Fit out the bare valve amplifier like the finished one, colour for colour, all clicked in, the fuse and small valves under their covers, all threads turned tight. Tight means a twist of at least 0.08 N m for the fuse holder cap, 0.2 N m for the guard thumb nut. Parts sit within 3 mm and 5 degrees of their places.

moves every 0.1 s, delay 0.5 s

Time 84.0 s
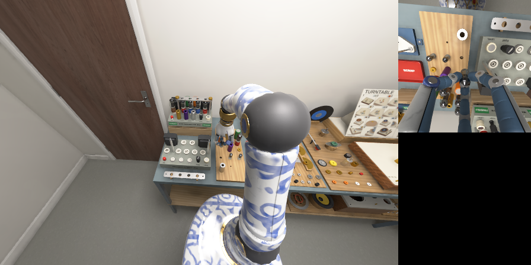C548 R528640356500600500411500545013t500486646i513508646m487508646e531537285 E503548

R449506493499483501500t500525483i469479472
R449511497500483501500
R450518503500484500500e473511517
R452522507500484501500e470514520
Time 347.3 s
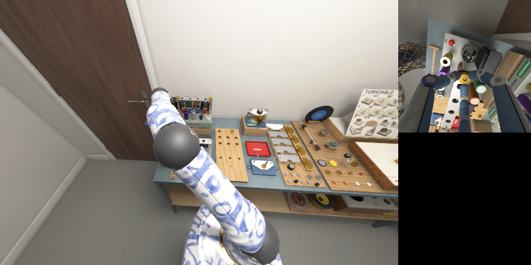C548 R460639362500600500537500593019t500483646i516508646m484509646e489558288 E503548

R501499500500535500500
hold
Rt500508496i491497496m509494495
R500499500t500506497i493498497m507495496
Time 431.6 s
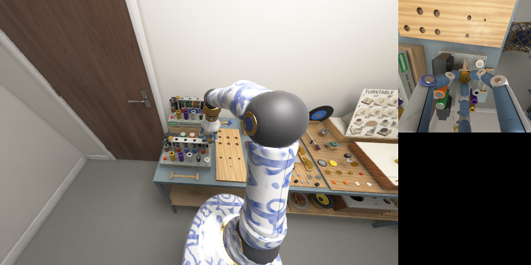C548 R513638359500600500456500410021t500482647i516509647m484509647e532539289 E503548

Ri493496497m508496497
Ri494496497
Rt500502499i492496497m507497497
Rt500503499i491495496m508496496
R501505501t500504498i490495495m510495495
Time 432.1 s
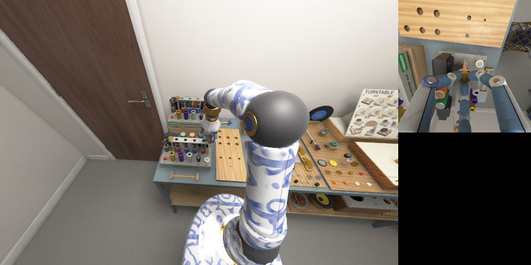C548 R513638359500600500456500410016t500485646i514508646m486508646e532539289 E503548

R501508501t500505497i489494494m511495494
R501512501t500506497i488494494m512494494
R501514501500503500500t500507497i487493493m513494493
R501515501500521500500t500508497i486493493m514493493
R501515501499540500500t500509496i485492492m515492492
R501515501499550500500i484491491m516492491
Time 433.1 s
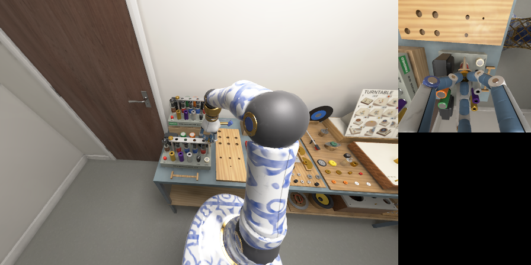C548 R513638360500600501439501420011t500488644i512506645m488506645e532539290 E503548

R501514500499552500500t500513493i479488487m520489487
R501514500499552500500t500514493i478488486m521488486
R501514500499553500500t500515492i477487485m522488485
R501514500499553500500i476487484m523487484
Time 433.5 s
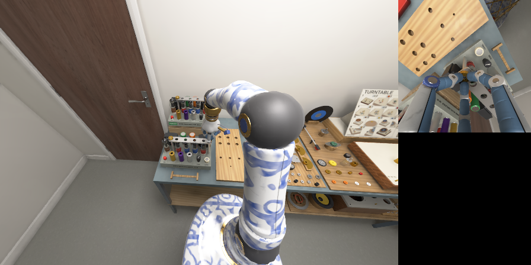C548 R513638360500600501401500483011t500488644i512507645m488507645e529539289 E503548

R501514500499552500500t500516491i475486483m524486483
R501514500499552500500
R501514500499553500500t500518490i474485482m526485482
R500514500499553500500t500518489i473485480m527485480
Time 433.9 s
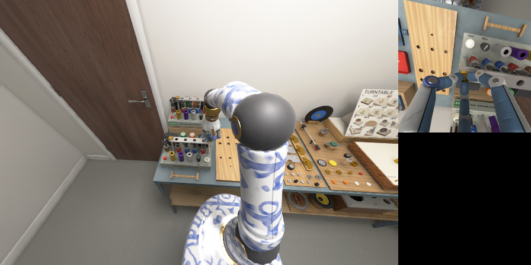C548 R513638360500600501416499555011t500488644i512507645m488507645e526539288 E503548

R500514500499552500500t500519489i472485480e486505502
R500514500500552500500t500520488i471484478m528484478
R500514500500549500500
R500514500499532500500t500521487i470483477m530483477
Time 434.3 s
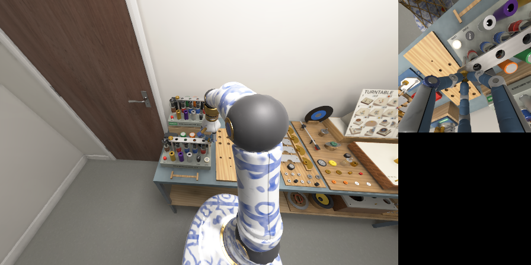C548 R513638360500600501477499597010t500488644i513506645m488507645e523540288 E503548

Rt500522486i469483475m530483475
Ri468482475m531482475
Rt500523485i467482473m532482473
R500514500500504500500
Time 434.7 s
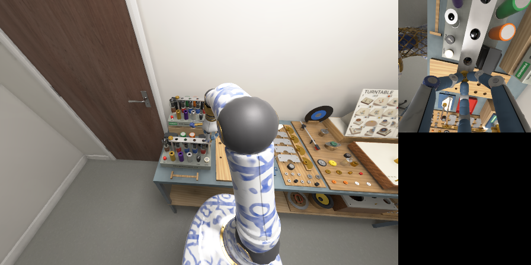C548 R513638360500600501541500591010t500488644i512506645m488507645e520540287 E503548

R500514500500520500500t500525483i466481471m533481471
R500514500499534500500
R500514500499527500500t500526482i464480469m535480469
hold
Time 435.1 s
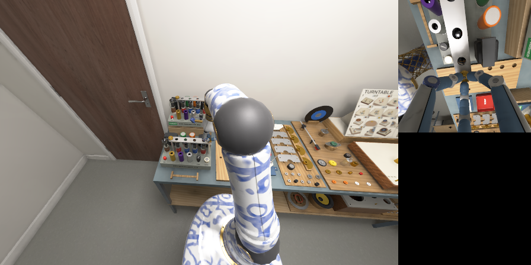C548 R513638360500600500565500576010t500488644i513506645m488506645e519540287 E503548

Rt500527481i463480467m536480467
Rt500528480i463479465m536479466
R499514500499504499500i462479465m537479465
R499514500499520499500t500529479i462479463m538479464
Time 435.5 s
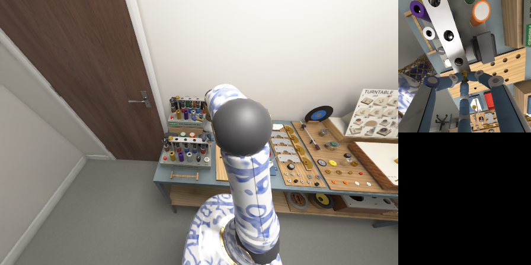C548 R513638360499600501582500557010t500488644i513506645m488507645e518541287 E503548

R500514500499534500500t500530478i461478462m538478462
R500513500499527500500
Rt500531477i460478460m539478460
Rt500531476i459478459m540478459
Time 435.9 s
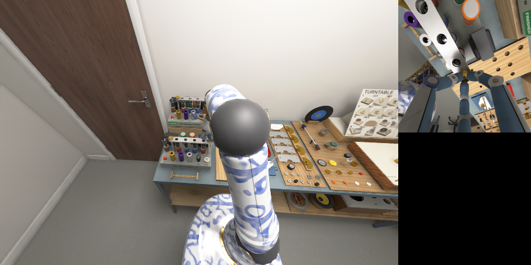C548 R513638360499600501587500549010t500488644i513506645m488506645e517541287 E503548

Rt500532476i459477458m540477458
R500513500499504500500t500533475i458477457m541477457
R500513500500520500500t500533474i458477455m541477456
R500513500500534500500t500534473i458477454m542477454e485506503
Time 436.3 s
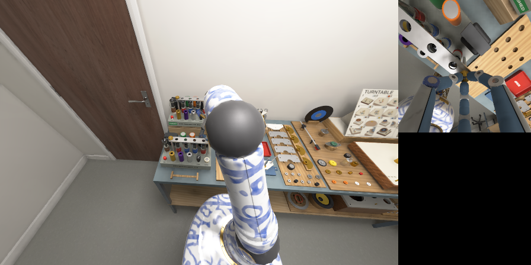C548 R513638360500600500598500518010t500488644i513506645m488506645e515541286 E503548

R499513501499527500500i457476452m542476453
Rt500535472
R500513501
hold
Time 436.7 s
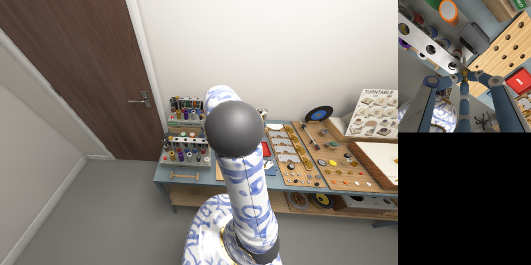C548 R513638360500600500599500515010t500488644i512506645m488506645e515541286 E503548

R500513501500504500500
R500513501500520500500
R500513501499535500500
R499513501499527500500
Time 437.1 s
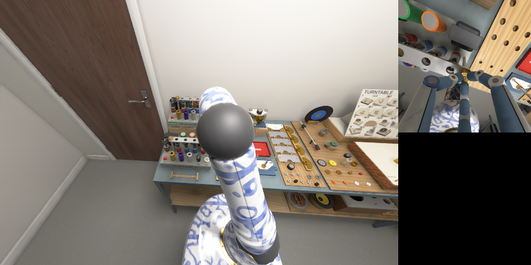C548 R513638360500600500598500482010t500488644i513506645m488506645e512542286 E503548

R500513501500512500500
hold
hold
R500506501
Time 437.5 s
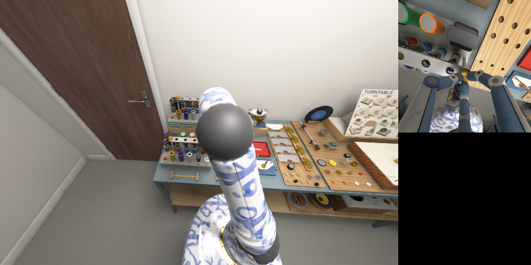C548 R513638360500600501594501465010t500488644i513506645m488506645e510543286 E503548

R500499501t500534472i457477453
R500498501t500526481i465481468m534481468
R500498501500501500500t500506496i486494491m512493491
Rt500490502i506505501m493504501
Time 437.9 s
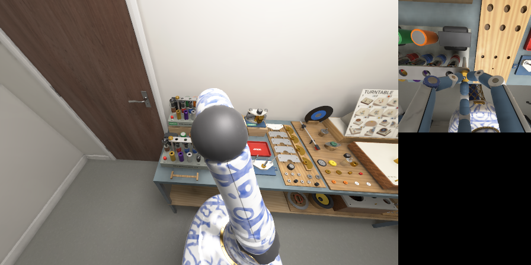C548 R513638360500600501586501450011t500488644i513506645m488506645e509543286 E503548

Rt500487502i509507501m490506501
Rt500485503i511508502m489507502
Rt500494502i507504502m493504502
Ri502501501m498501501
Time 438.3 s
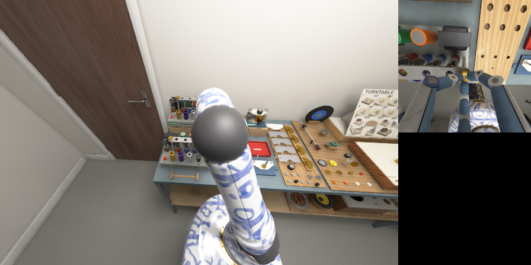C548 R513638359500600500587500450010t500488644i513506645m488506645e510543284 E503548

R500500500500497500500t500502500
R500500500500478500500
R500501500500458500500
R501501500500448500500
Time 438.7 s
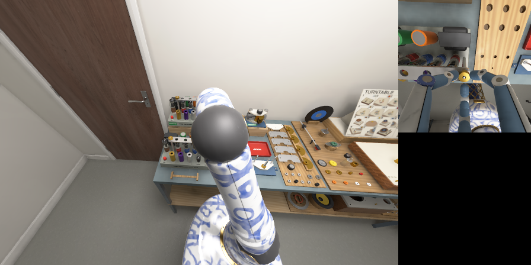C548 R513637359500600500586500449032t500475646i521512646m480512646e510543284 E503548

R500500500500446500500
R500500500499446500500
R500500500499446500500
R501500500500446500500
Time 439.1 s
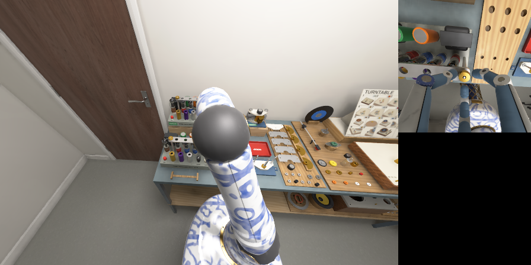C548 R513637359500600500592500460033t500476647i521512647m479512647e511543285 E503548

R500500500500445500500e507498500
R500500500500446500500
R500501500500446500500
R500500500500446500500
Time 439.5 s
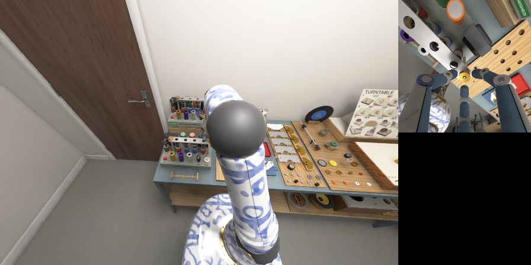C548 R513637359500600500593500536033t500476647i521512647m479512647e516541286 E503548

R500500500500446500500
R500500500499446500500
R501500500499446500500
R500500500500446500500
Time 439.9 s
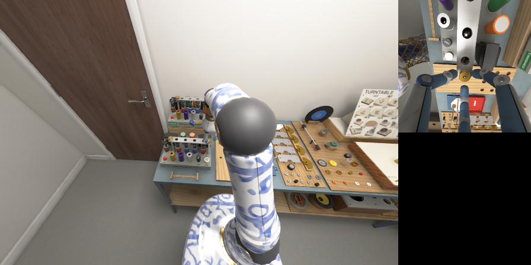C548 R513637359500600500530500595033t500476647i521512647m479512647e521540286 E503548

R500500500500446500500
R500500499500446500500
R500500500500450500500e503500500
R500501500500468500500
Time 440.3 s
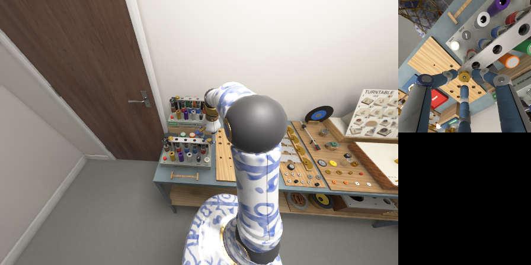C548 R513637359500600500462500593033t500476647i521512647m479512647e524539287 E503548

R500502500500487500500
hold
hold
Rt500503500i497498500m503498500
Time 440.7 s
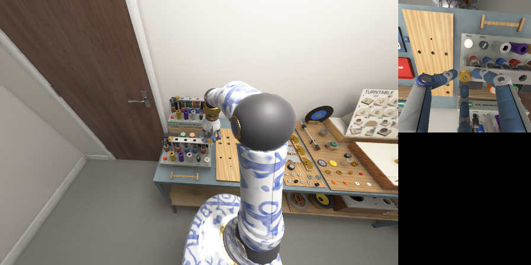C548 R513637359500600500408500538033t500476647i521512647m479512647e527539288 E503548

Rt500505500i495497500m505497500
Rt500505500m505497500
Rt500505500i495497500m505497500
Rt500505500i495497500m505497500
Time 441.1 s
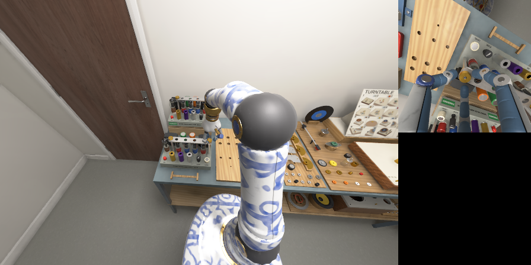C548 R513638359500600500400500510033t500476647i521512647m479512647e527539288 E503548

Rt500505500i495497500m505497500
Rt500501500i498499499m502499499
Rt500506497i491495495m509495495
Rt500505497
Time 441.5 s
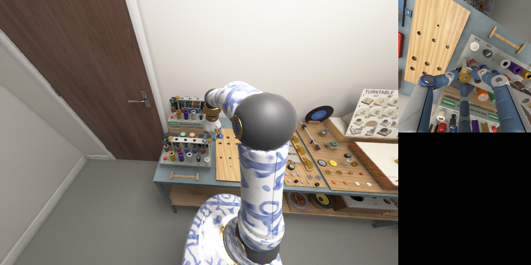C548 R513638359500600500401500510023t500481647i517510647m483509647e527539288 E503548

Rt500507497i490495496m509495496
Ri492496497m508496497
Rt500504499i491495496m509495496
Rt500505498i490495495m510495495
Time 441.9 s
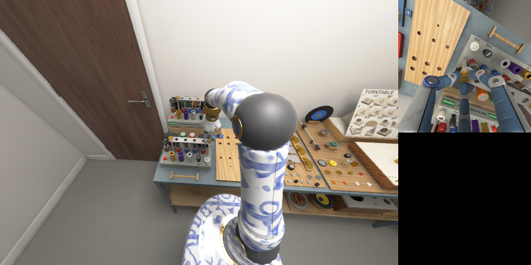C548 R513638359500600500401500510018t500484647i515509648m485508648e527539288 E503548

Rt500506497i489494494m511494494
R501505500t500507497i488493494m512494494
R501508500i486493493m513493493
R501512500t500508496i485492492m514492492
R501514500499502499500t500509495i484492491m515492491
R501515500499512499500t500510495i483491491m516491491
R501515500499523500500t500511495i482491490m517491490
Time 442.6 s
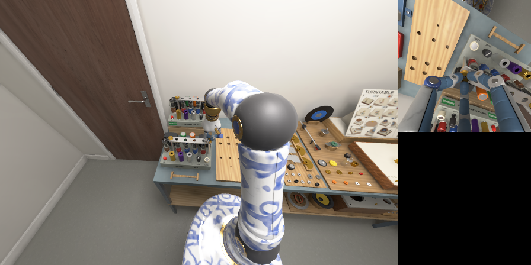C548 R513637359499600500401499510011t500488645i513507646m488506646e527539288 E503548

R501515500499528500500t500512494i480490489m518490489
R500515499499527499500m518488488
R500514499499518499500t500513493i477491488m518486488
Rt500514493i475492487m518485487
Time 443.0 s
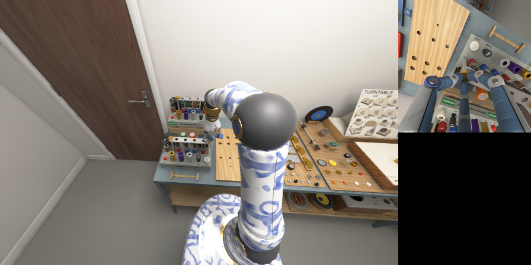C548 R513638360500600501401499511011t500488645i513507646m488506646e527539289 E503548

Rt500515492i474492486m518484486
Ri473491485m519484485
R500514499499503500500t500516491i472491484m520483484
R500514498500509500500t500517490i471490483m521483483
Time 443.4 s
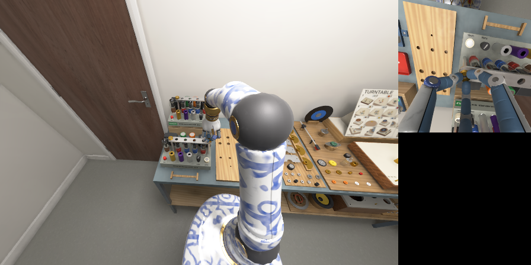C548 R513638360500600501410499544011t500488645i516503646m491510645e526539289 E503548

R500514498500514499500
R500514499499512499500t500518489i469489481m522482481
R499514499t500519489m523481481
Rt500520488i467488479m524480479
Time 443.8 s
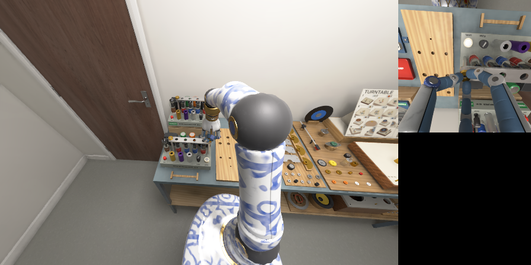C548 R513638360500600500413499549011t500488645i516503646m492510645e526539289 E503548

hold
R499514498500503499500t500521487i466488477m525479478
R499514498500509499500t500522486i465487476m526479476
R499514498499515500500
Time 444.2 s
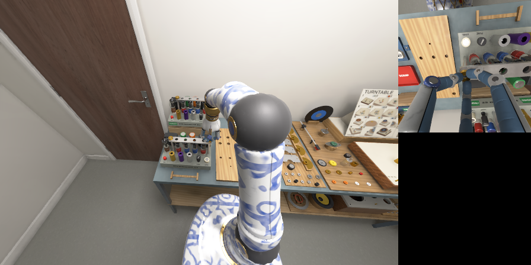C548 R513638360500600500420499561012t500488645i517502646m492510645e525539288 E503548

R499514499499512500500t500523485i463486474m528478474
hold
Rt500525484i462486472m529477473
Rt500525483i461485471m529477471
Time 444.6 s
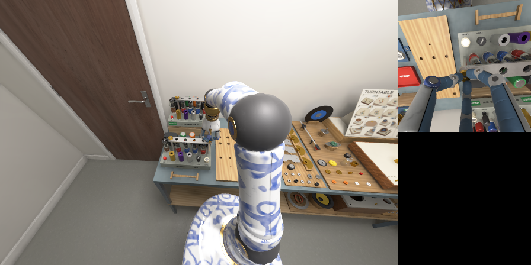C548 R513638360500600501423499564012t500488645i517502646m492510645e525539288 E503548

R499514498499503499500t500526482i460485469m530476470
R499514498499509499500
R499514498499515499500t500527481i459484467m531475468
R498514498500513499500t500528480i458484466m531475467
Rt500529480i456484465m531474466
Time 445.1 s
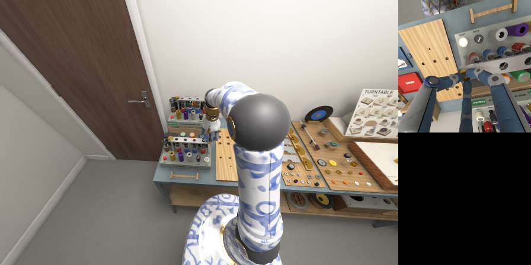C548 R513638360499600501430499571012t500488645i517502646m493511645e525539288 E503548

Rt500529479i455484464m531473465
Rt500530479i455484463m531473464
R497513498499500499500t500530477i454484461m532472462
R497506498499494499500
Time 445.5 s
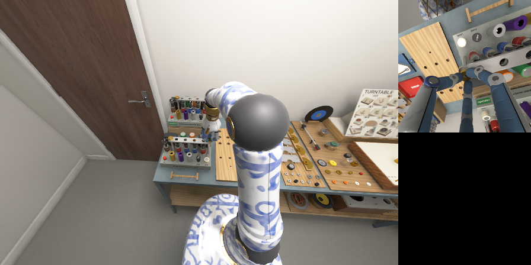C548 R513638360499600500440499580013t500488645i519501646m495512645e524539288 E503548

R497499498500488499500t500531477i454482460m533473461
R498497498500490499500t500523485i462486473m526478474
Rt500505496i483497491m505490492
Rt500491501i502508500m490502500
Rt500488502i505510501m487504501
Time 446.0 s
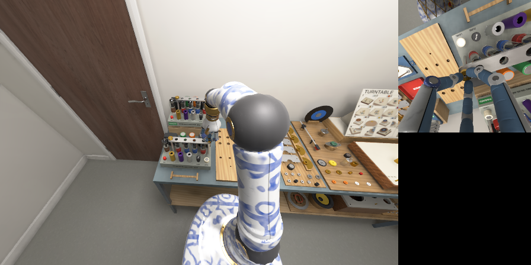C548 R513638360499600500439499579013t500488645i519501646m495512645e524540288 E503548

Rt500486503i507512502m486503502
Rt500494501i505507501m492502501
Rt500499500i501502501m497500501
hold
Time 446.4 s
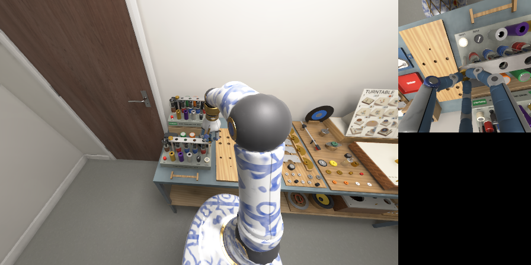C548 R513637359500600500430500572012t500488645i517501646m493510646e525539287 E503548

Rt500501500i499499500
hold
hold
hold
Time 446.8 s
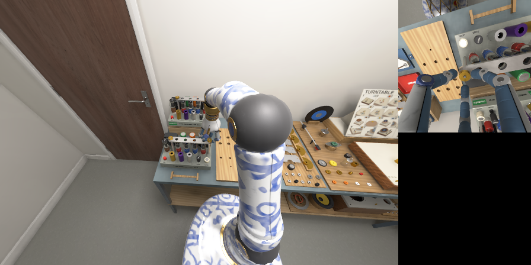C548 R513637359500600500430500572033t500475647i521512647m479512647e525539287 E503548

hold
R500501500
hold
R500501500
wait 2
R500502500
R500503500t500503500i498499500m503498500
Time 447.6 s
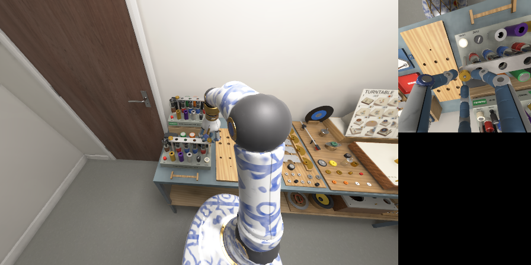C548 R513637359500600500431500572031t500476647i520512647m479512647e525539287 E503548

R500503500t500505500i496497500m505497500
Rt500505500
Rt500505500i496497500m505497500
Rt500505500i495498500m505497500
Rt500500499i499500500m505497500
Rt500509496i489494494m511494494
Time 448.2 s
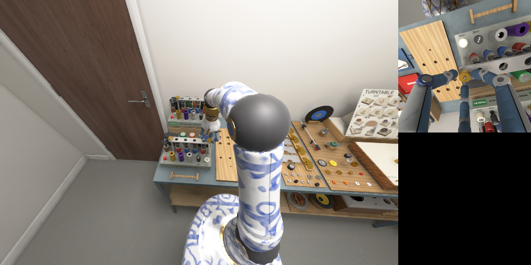C548 R513638359500600500431500572029t500478647i519511647m480512647e525539288 E503548

Rt500525486i470483478m530483477
Rt500529482i465480471m534480470
Rt500521486i471484477m528484476
Rt500522486m529483476
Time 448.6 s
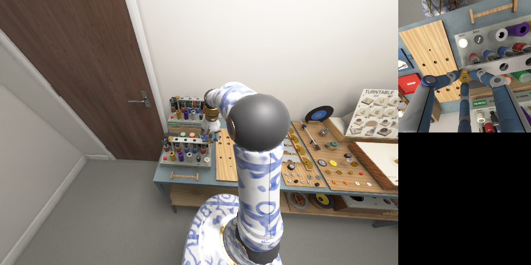C548 R513638359500600500431500572021t500482647i516509647m485509647e525539288 E503548

Rt500522485i470483475m530483474
Rt500523485i469482475m530482474
Rt500524484i468482473m531482472
hold
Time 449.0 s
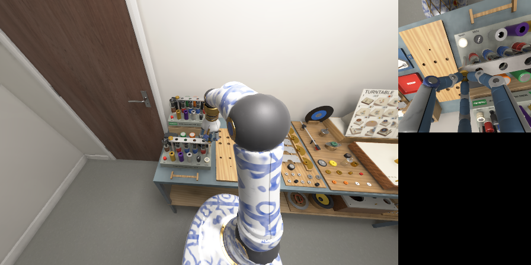C548 R513638360500600500430500572011t500488645i513507645m489507645e525539288 E503548

Rt500525483i467481471m532481470
R500506499t500526482i466481470m533481469
R500510499i466480469m534480468
R500515499t500527481i465480468m534480467
R500518499499502500500t500527480i464479467m535479466
R500519500499508500500t500528480i464479466m536479465
R500519500499514500500t500529479i463479465m536479464
R500519499498511499500i462479464m536478463
Rt500530478i460479463m536477462
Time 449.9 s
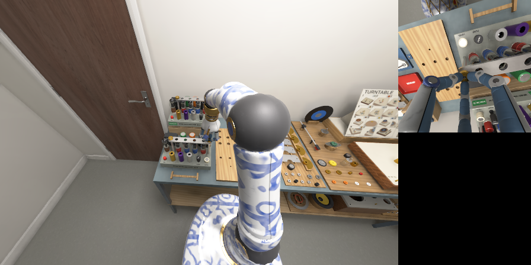C548 R513638360500600501430499572011t500488644i513507645m489507645e525539288 E503548

R499519499499502499500i459478462m536476461
Rt500531477i459478461m537476460
Rt500531476i458478459m537476459
R499519499498503499500t500532475i458478458m537475457
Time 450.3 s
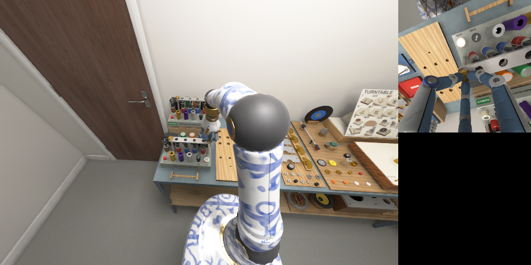C548 R513638360499600501440499580011t500488644i515507645m490508645e524540289 E503548

R499519499498509499500
R499519499499514499500t500533474i457477456m538475455
R498519499499512499500i456477455
Rt500534473i454477454m538473454
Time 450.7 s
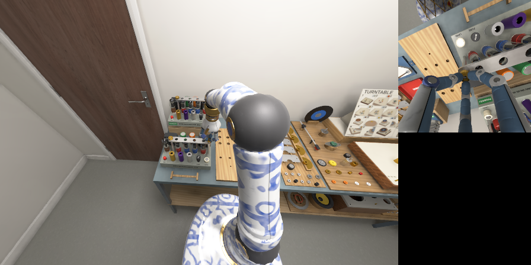C548 R513638360499600501440498580011t500488644i515507645m491508645e525539289 E503548

hold
hold
R497519499499509498500
R497519499499515498500e489504504
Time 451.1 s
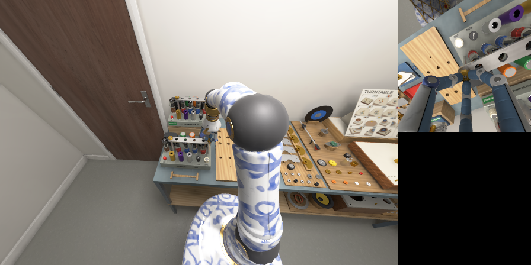C548 R513638361499600501450498587012t500488644i517506645m493510645e524540289 E503548

R497519499499512499500
hold
hold
R496519499499509498500
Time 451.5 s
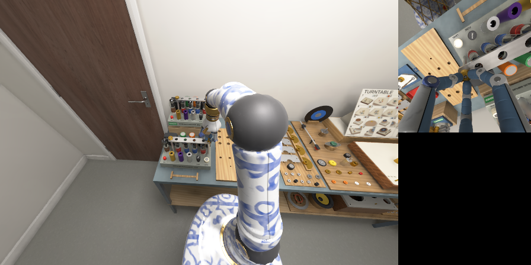C548 R513638361499600501453499588012t500488644i517505645m493510645e524540289 E503548

R496519499499515498500
R496519499500512498500
hold
hold
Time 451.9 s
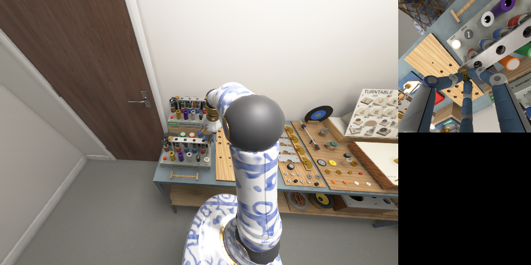C548 R514638361498600500465499594013t500488644i519504645m495511644e523540289 E503548

R495509499499496499500
R495501499499491499500t500533473i452480454m534473454
R496499499500493498500t500525483i460484469m528477469
Rt500506496i481496491m507489491
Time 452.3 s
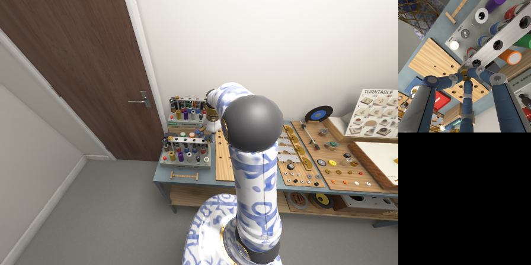C548 R514638361499600501478499597013t500488644i519503645m496511644e522540289 E503548

R497499498t500491502i500507501m489502501
R497499499500500500500t500488503i505507502m486504502
R499499499t500486504i507509503m486503502
Rt500494502i505505502m491502502
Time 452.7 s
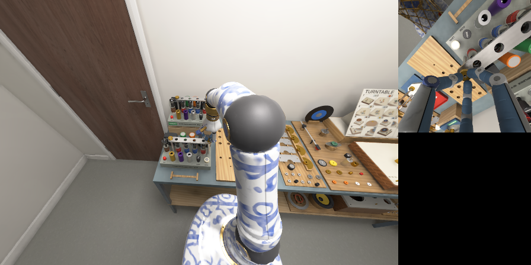C548 R514638359499600500470500595012t500488644i518503645m494510645e523540287 E503548

Rt500499500m497499500
Rm500499500
hold
hold
